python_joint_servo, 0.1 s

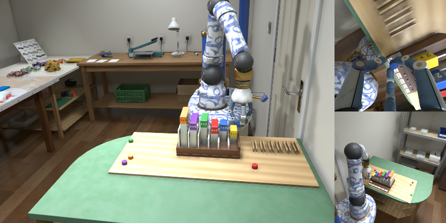R joints -23 5 1 130 -1 43 81, 364 133 92, 4 1 -100, 56 -83 2, 24, tips 0 -19 146, 17 10 146, -17 10 147. Torso joints 514. Base. Camera 1473 51 596, -91 -19 -38, -18 98 -5
arm.servo_j([-0.400, 0.091, 0.021, 2.265, -0.019, 0.745, 1.412])
arm.gripper.move(0.024)
arm.move_thumb(0.000, -0.019, 0.146)
arm.move_index(0.017, 0.010, 0.146)
arm.move_middle(-0.017, 0.010, 0.147)
torso.move(0.514)
base.move(0.000, 0.000, 0.000)

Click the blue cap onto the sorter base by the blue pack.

arm.servo_j([-0.341, 0.041, 0.011, 2.289, -0.023, 0.754, 1.014])
arm.gripper.move(0.022)
arm.move_thumb(0.000, -0.019, 0.147)
arm.move_index(0.016, 0.010, 0.146)
arm.move_middle(-0.016, 0.011, 0.146)
